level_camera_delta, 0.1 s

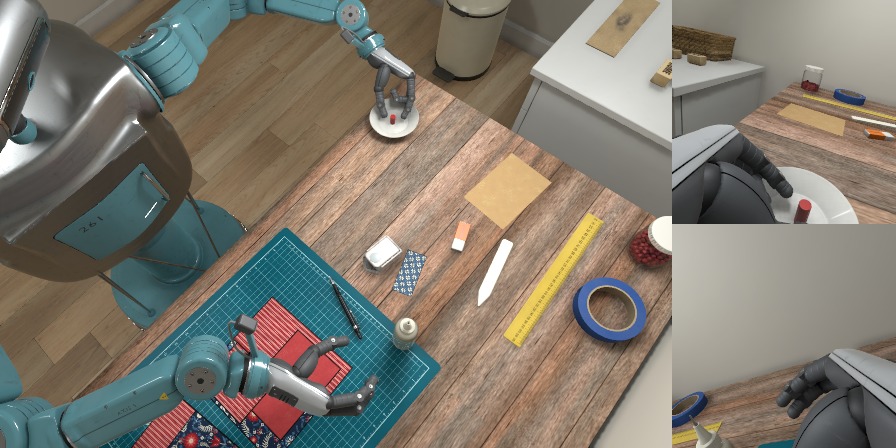R -24 711 94, 74 45 49, 55 0 -83, 56, tips 15 11 124, 21 83 125, 4 82 125. L 68 815 642, -9 62 -78, -99 0 11, 15, tips 15 -26 124, 15 -69 126, 6 -43 75. Camera 1593, -7 91 42, 100 8 0

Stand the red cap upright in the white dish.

R500500500500500500501t500500500i500500500m500500500 L502475513500500500501t500500500i500501500m500500500
